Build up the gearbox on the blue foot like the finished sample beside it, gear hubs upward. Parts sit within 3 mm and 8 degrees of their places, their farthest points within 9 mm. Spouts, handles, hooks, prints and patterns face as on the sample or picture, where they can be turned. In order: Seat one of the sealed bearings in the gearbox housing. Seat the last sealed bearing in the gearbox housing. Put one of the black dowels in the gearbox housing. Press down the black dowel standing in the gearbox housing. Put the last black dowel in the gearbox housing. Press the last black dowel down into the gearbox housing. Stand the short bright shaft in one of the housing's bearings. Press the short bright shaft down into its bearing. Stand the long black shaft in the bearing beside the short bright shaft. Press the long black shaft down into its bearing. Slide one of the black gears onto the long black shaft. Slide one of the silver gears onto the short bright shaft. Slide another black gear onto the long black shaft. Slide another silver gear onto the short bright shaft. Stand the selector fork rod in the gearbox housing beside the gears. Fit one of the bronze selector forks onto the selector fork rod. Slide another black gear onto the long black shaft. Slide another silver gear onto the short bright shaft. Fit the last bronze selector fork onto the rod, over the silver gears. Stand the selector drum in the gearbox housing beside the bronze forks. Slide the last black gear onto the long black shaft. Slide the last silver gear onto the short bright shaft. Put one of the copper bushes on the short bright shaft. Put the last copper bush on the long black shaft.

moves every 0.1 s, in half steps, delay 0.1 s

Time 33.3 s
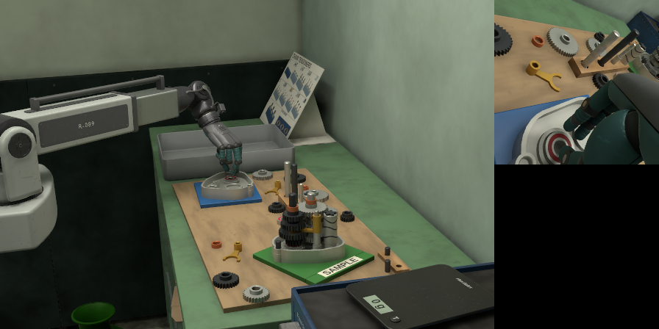C517 R483648723499600501574501433015t515533622i524563623m506563623r491532578l481532571e444597719

hold
hold
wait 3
R500502500
hold
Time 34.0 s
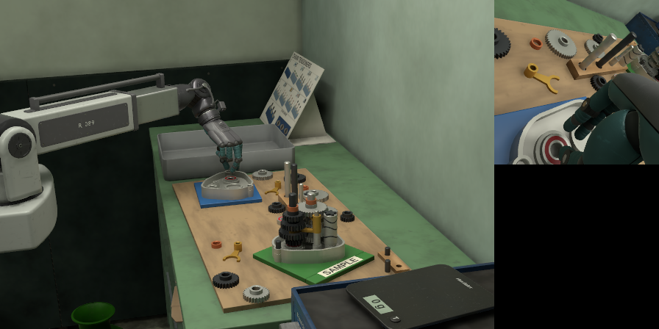C517 R483647723499600501574501433015t515533622i524562623m506563623r491532578l481532571e445596719

hold
hold
R512500477500506500500t500496500i500503500m500503499
R525500454500514500500t500493500i500507500m500506499
R539500433500522500500t500490500i500510500m500510499
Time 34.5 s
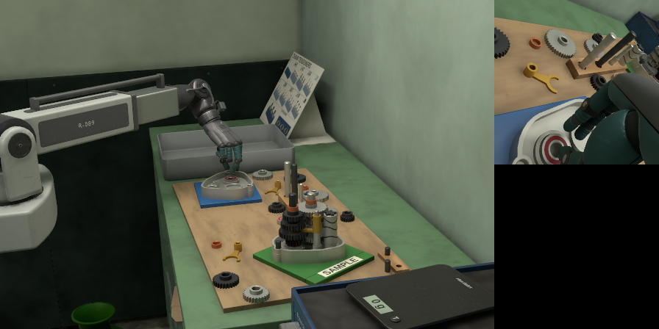C517 R484647721499600501573501432016t515532622i524563623m506563623r491532578l481532571e445596718

R546498418500528500500t500489500i500511500m500511500
R549498410500530500500t500488500i500512500m500512500
R551500406500530500500t500490500i500510500m500510500
R553500406500530500500
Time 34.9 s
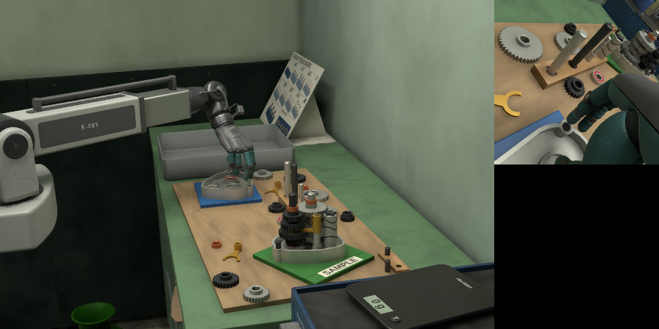C517 R493647705499600501558501419040t515520622i524575623m506576623r491532578l481532571e456596707

R551500406498530500500
R551500406498530500500
R551500408498530500500
R551500406498530498500
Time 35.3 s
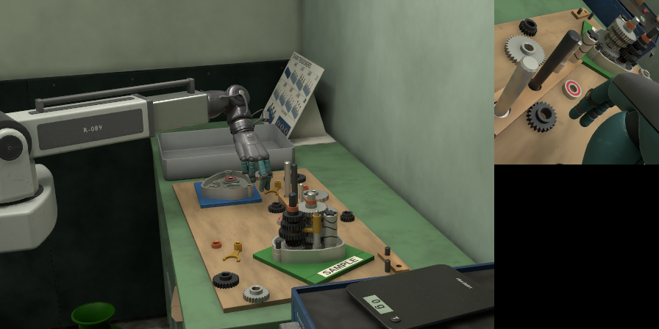C517 R504647684499600502539502408053t515514622i524582623m507582623r491532578l481532571e470596694

R551502408498528498500
R546508416500526500500
R539518429500524500500
R525532454498514500500
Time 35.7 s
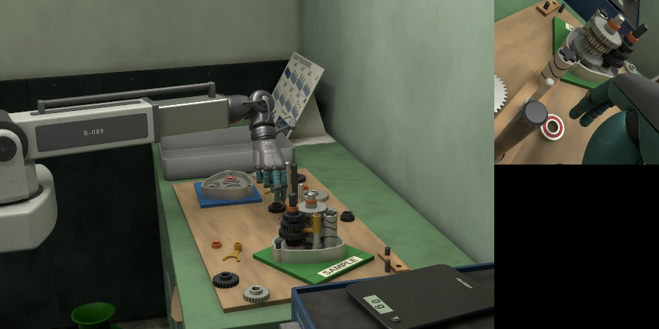C517 R515648665500600502518502402053t515514622i524582623m507582623r491532578l481532571e484597680

R514540477498506500500
R505526492
hold
hold
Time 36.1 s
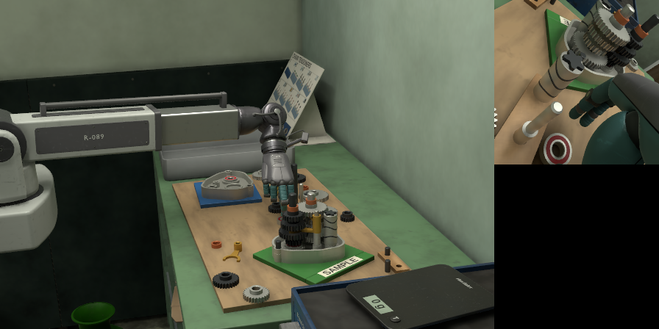C517 R518654658500600501511501401053t515514622i524582623m507582623r491532578l481532571e489602675

hold
R500516500
R498530500
R498534498
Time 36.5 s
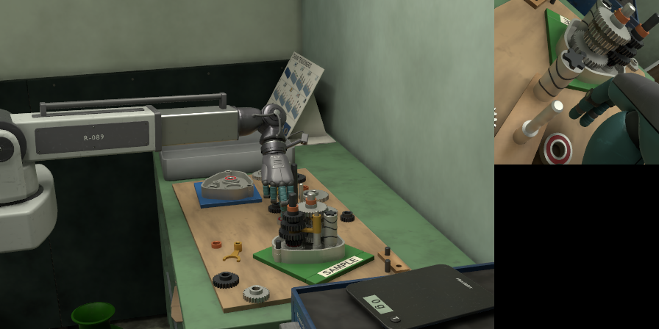C517 R518655658500600501511501401053t515514622i524582623m507582623r491532578l481532571e489604675

R500530498
R502518498
hold
hold
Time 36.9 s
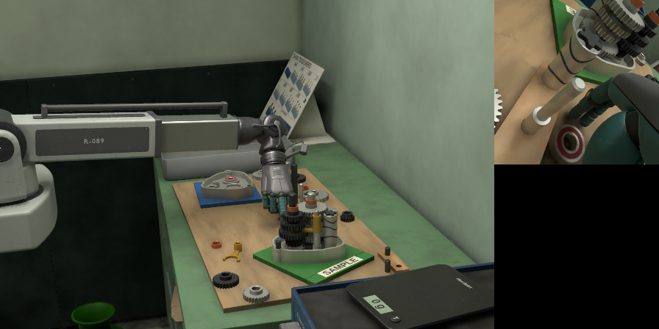C517 R518661658500600501511501401053t515514622i524582623m507582622r491532578l481532571e489609675

Ri500498500m500499500
Rt500504500i500494500m500495500
Rt500508500i500491500m500492500
Rt500511500i500489500m500489500
Ri500495500m500490500
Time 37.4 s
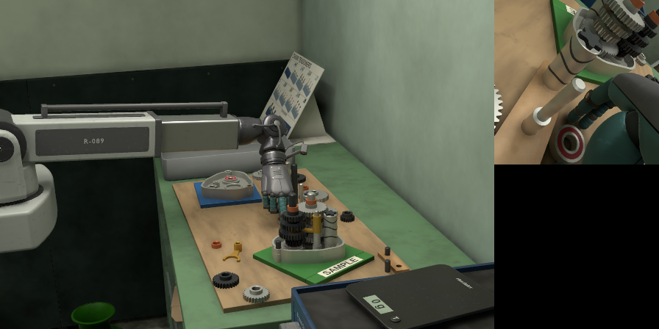C517 R518661658500600501511501401044t515517622i524575623m506577623r491532578l481532571e489609675

Ri500495500m500496500
Rt501495500i500499500m500501500
Rt501500499i499497499m500500499r500499498l501500499
Rt501505498i499495499m500497499r500499496l502499497
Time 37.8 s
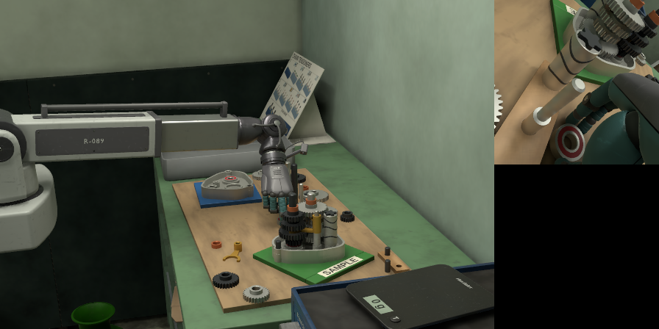C517 R518661658500600501511501401036t515519622i524570623m506571623r491532578l481532571e489608675

Rt501509498i499494499m500495499l502499496
Rr500499496l502499496
Rt501506500i500494500m500496500r500499496l502499496
Rt500506499r500499496l502499496
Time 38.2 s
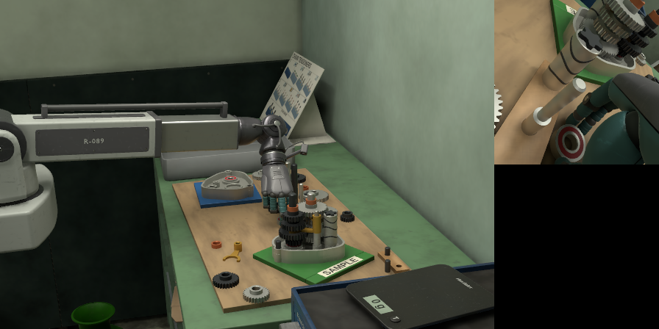C517 R518661658500600501511501401033t515520621i523569623m507568622r491531575l483531566e489609675

Rr500499496l501499496
Rt500507499r500499496l501500497
R500498500t501510498i499493499m500495499r500499496l501500497
R500480502t501511498r500499496
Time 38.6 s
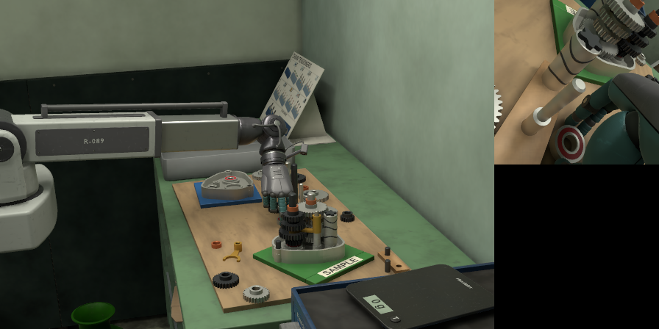C517 R518661658500600501511501401033t515519622i524568623m507568622r492529571l484530561e489609675

R496460506r500499496l500500498
R486452521500496500500r500499496
R473454542500490500500t501512498i499493499r500500496l500501499
R462468561500484500500t502513497i499492498m499494498r500500496l500501499
